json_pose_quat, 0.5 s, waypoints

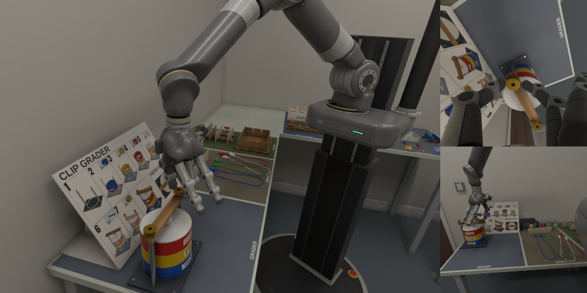R 658 -166 204, 0 0 -100, -3 100 0, 33, tips 0 -29 176, 30 123 159, 0 27 178, -30 123 159. Base. Camera 1002 323 601, -65 -64 -42, -72 69 5
{"arm": {"position": [0.658, -0.166, 0.204], "rotation": [0.001, 0.015, -1.000, 0.002], "gripper": 0.033, "thumb": [0.000, -0.029, 0.176], "index": [0.030, 0.123, 0.159], "middle": [0.000, 0.027, 0.178], "ring": [-0.030, 0.123, 0.159]}, "base": [0.000, 0.000, 0.000]}

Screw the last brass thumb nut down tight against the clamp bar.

{"arm": {"rotation": [-0.001, 0.379, -0.925, -0.001], "index": [0.030, 0.125, 0.156], "ring": [-0.030, 0.125, 0.157]}}
